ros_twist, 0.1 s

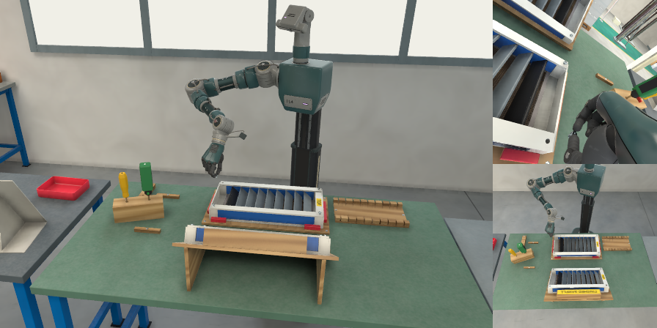R 487 -183 99, -1 -2 -100, 100 9 -1, 0, tips 18 35 106, 19 56 107, 7 45 65, -10 43 57, -22 42 52. Base. Camera 1824 705 926, -79 -44 -43, -49 87 0

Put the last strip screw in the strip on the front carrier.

twist: {linear: {x: -0.009, y: 0.015, z: 0.002}, angular: {x: 0.00, y: 0.00, z: 0.00}}
gripper: {position: 0.000}
thumb: {thumb_x: 0.000, thumb_y: 0.000, thumb_z: 0.000}
index: {index_x: 0.000, index_y: 0.000, index_z: 0.000}
middle: {middle_x: 0.000, middle_y: 0.000, middle_z: 0.000}
ring: {ring_x: 0.000, ring_y: 0.000, ring_z: 0.000}
little: {little_x: 0.000, little_y: 0.000, little_z: 0.000}
cmd_vel: {linear: {x: 0.000, y: 0.000}, angular: {z: 0.00}}
